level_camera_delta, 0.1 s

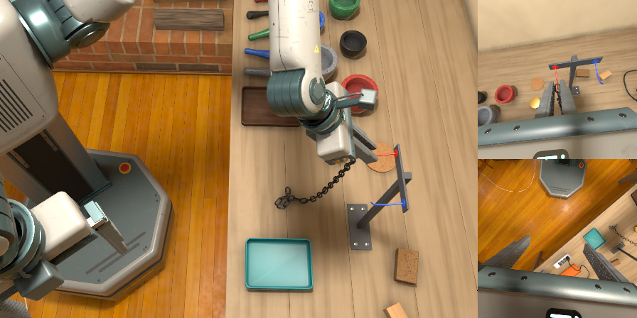R -205 572 96, 0 100 0, 79 0 61, 128. L 258 750 360, 64 77 -1, -1 0 -100, 14. Camera 1862, 1 91 42, 100 -1 0

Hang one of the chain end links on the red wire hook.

R500500500500500500500 L501502499500500500487
